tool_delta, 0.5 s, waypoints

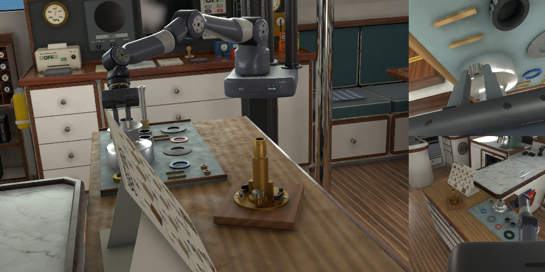R -266 430 1472, 9 87 -49, 98 0 18, 22. Base. Camera 1368, -2 30 95, 100 6 0

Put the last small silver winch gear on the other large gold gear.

R499502498500500500494 B502533439
